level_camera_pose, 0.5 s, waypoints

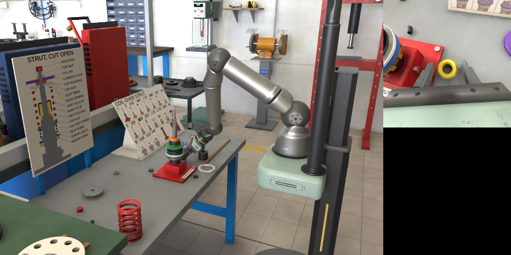R -49 721 1581, -70 71 9, 12 0 99, 57. Base. Camera 1483, 0 34 94, 100 1 0
R488680645430571509512500599057 B500500500

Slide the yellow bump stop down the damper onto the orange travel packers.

R488682645430571509512500599017
